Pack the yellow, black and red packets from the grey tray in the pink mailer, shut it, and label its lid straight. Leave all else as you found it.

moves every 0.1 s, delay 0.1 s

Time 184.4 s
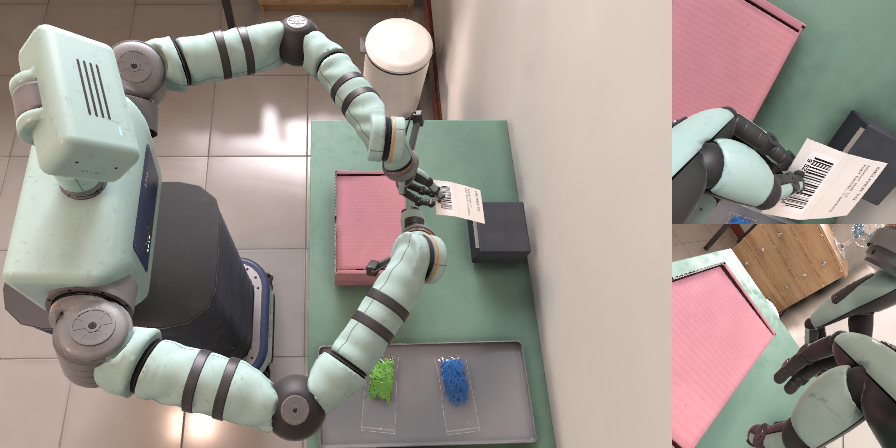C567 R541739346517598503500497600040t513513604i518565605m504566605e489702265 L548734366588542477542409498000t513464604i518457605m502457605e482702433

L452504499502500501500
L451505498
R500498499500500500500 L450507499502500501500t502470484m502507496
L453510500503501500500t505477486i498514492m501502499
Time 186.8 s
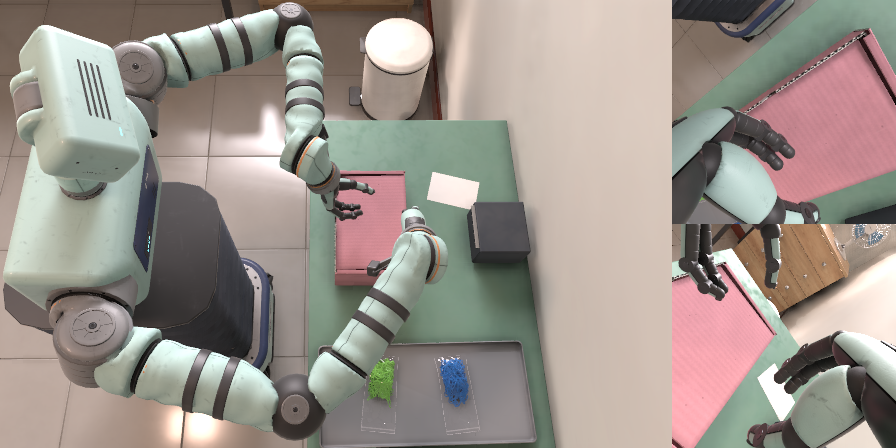C567 R541739346517599503500497600040t513513604i518565605m504566605e490702266 L518743367587549512541417539041t512488604i519434606m503434605e479703439

L506498503491484502500
L507498503492484502500
L508498504492484503500
L509499505491484503500
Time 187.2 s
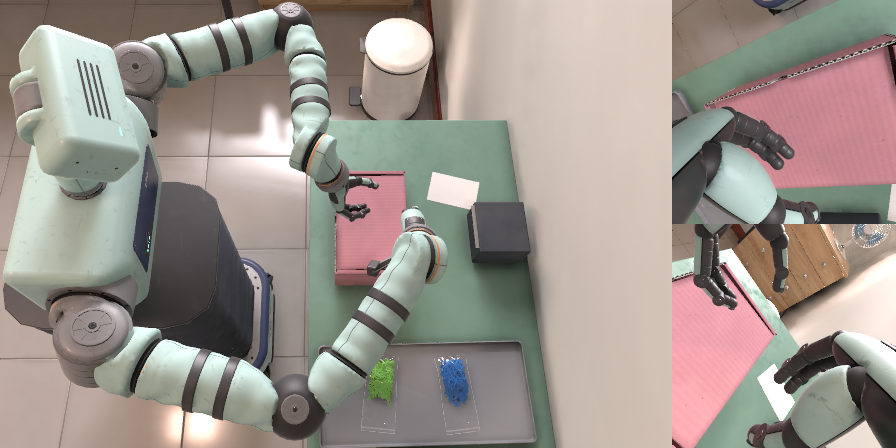C567 R541739346517599503500497600040t513513604i518565605m504566605e490702266 L522743369579555528530427561041t512488604i518434606m504434605e479703439

L511499506491484502500
L512500507492484502500
L514501508492484502500
L516501509492484502500
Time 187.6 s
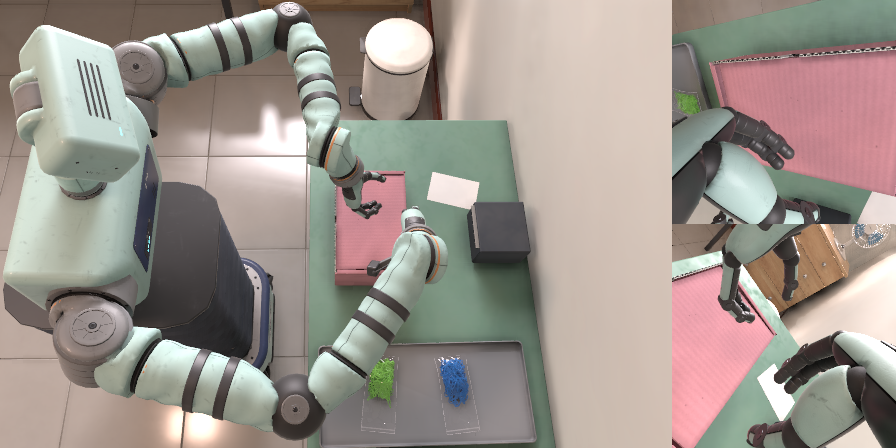C567 R541739346517599503500497600040t513513604i518565605m504566605e490702266 L527744373569561538517435574041t512488604i518434606m504434605e479704440

L517501510492484502500
L518503512492484502500
L519504513492484502500
L519504512492483501500
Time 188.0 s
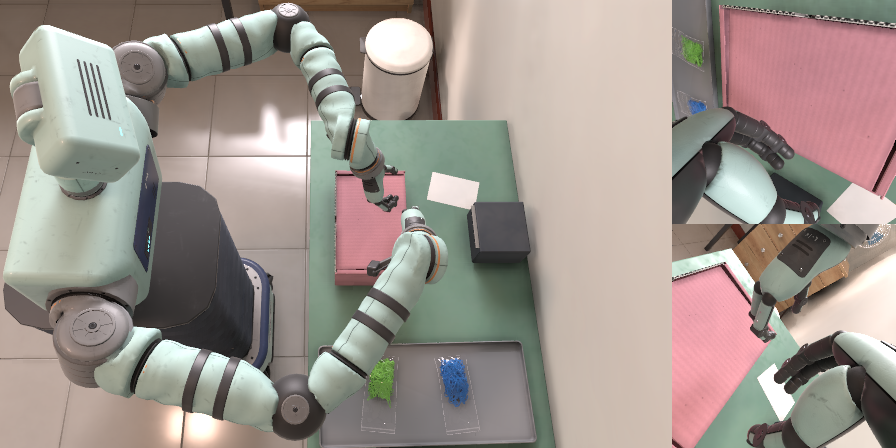C567 R541739346517599503500497600040t513513604i518565605m504566605e490702266 L535746378556569545500445584041t512488604i518434606m504434605e478705441

L517504511492483501500
L516504510492484502500
L515505510491484502500
L513505509491484501500
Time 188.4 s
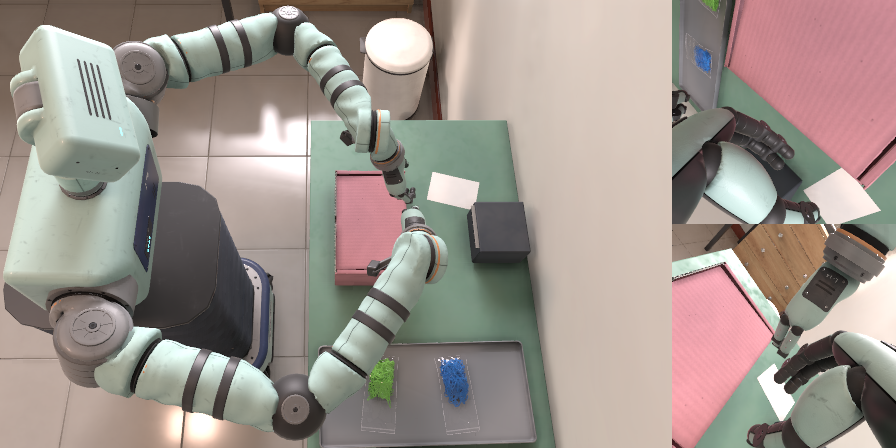C567 R541739346517599503500497600040t513513604i518565605m504566605e490702266 L543750384540578548476458587041t512488604i518434606m504434605e478707441

L512505509492484501500
L511506508492484502500
L510506508492484502500
L509506507491484502500
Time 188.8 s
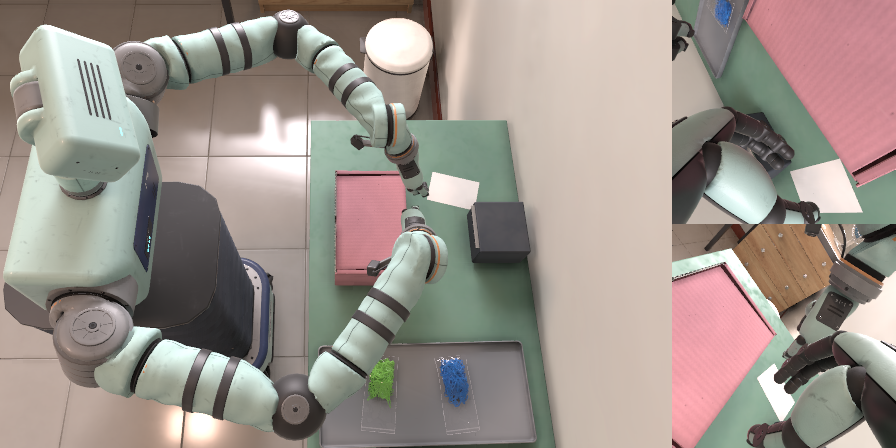C567 R541739346517599503500497600040t513513604i518565605m504566605e490702266 L547753387527584547458466584041t512488604i518434606m504434605e478710440

L509506507491484501500
L508506507492484501500
L507507506492484502500
L507507506492484502500
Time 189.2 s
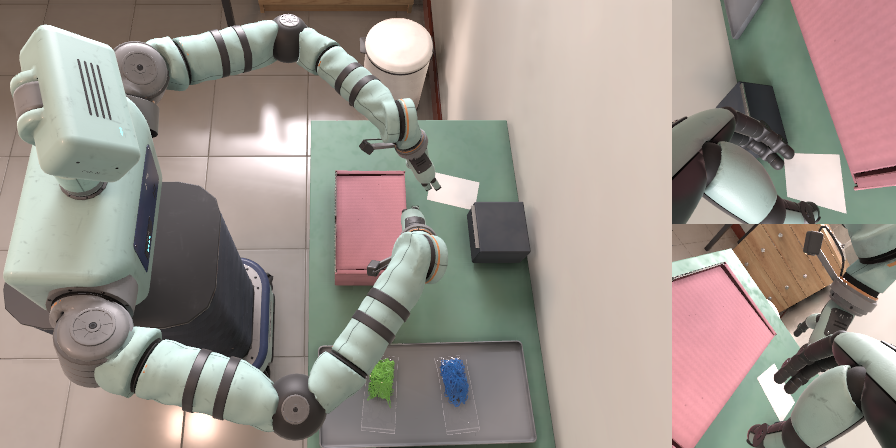C567 R541739346517599503500497600040t513513604i518565605m504566605e490702266 L551757390512591539437476574041t512488604i518434606m504434605e478712439

L507507506491484502500
L506507506491484502500
L506507506492484502500
L506507506492484502500
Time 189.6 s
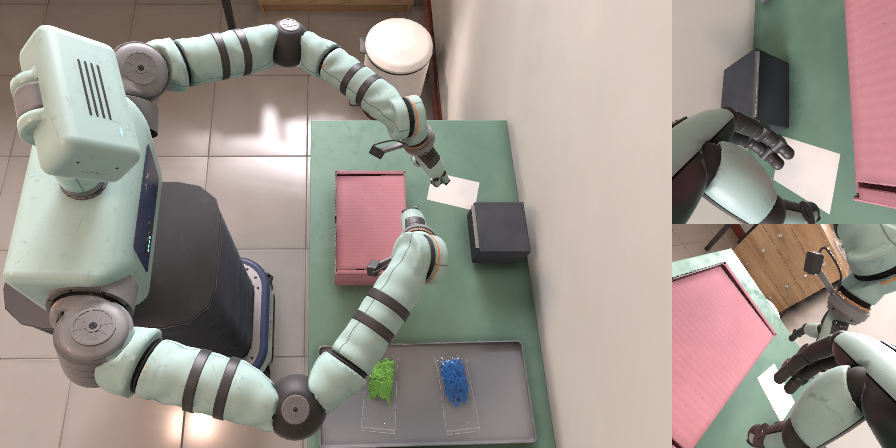C567 R541739346517599503500497600040t513513604i518565605m504566605e490702266 L554761393501595530422482560041t512488604i518434606m504434605e478714439

L505507506491484501500
L505508506491484501500
L506508506492484502500
L506508506492484502500
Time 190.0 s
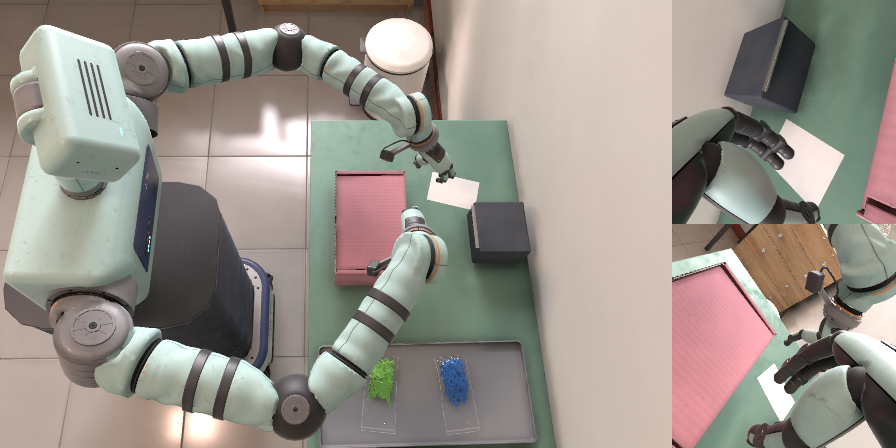C567 R541739346517599503500497600040t513513604i518565605m504566605e490702266 L557766395492599514409487539041t512488604i518434606m504434605e477717438

L505509506492484502500
L503513505493487502500
L502519503495491501500
L501517502
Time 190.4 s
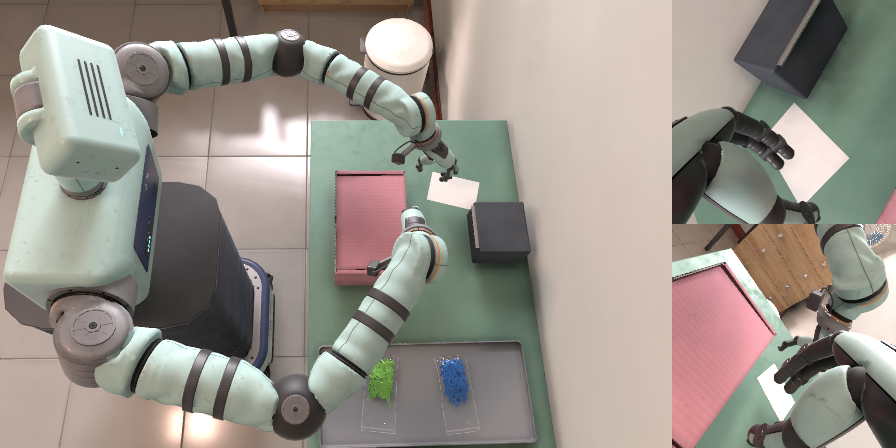C567 R541739346517599503500497600040t513513604i518565605m504566605e490702266 L559772397488599503404487524041t512488604i518434606m504434605e477720436

L499508500499499499500
hold
hold
hold
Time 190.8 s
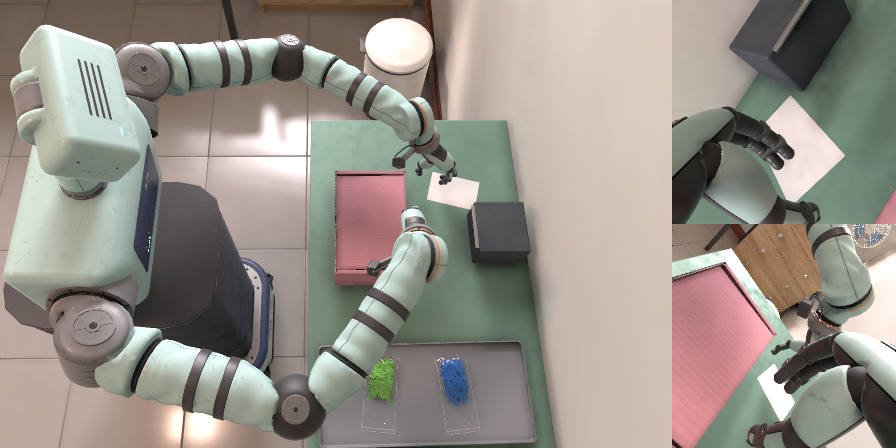C567 R541739346517599503500497600040t513513604i518565605m504566605e490702266 L559775397488599502404488523041t512488604i518434606m504434605e476722436

hold
hold
L499498499
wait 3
L499505499499499501500
L499512498
L499512498499499500500
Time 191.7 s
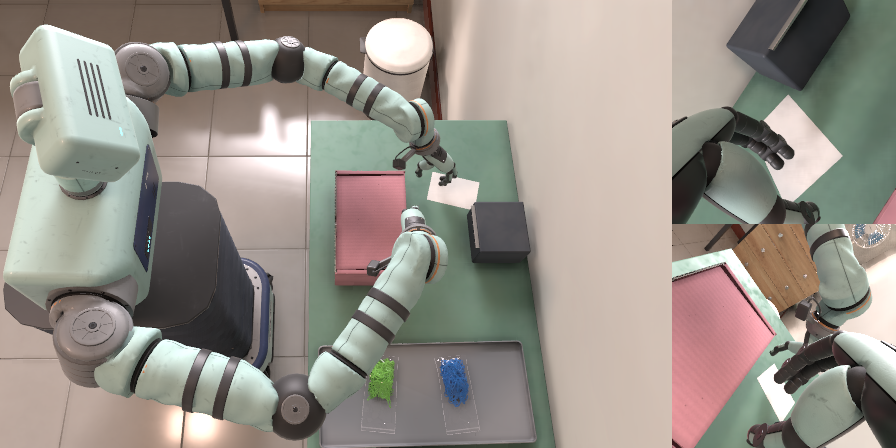C567 R541739346517599503500497600040t513513604i518565605m504566605e490702266 L559778397487599501403487523041t512488604i518434606m504434605e476723435

L499509498498499500500
L499506499
L499503499500500500500
L498503500
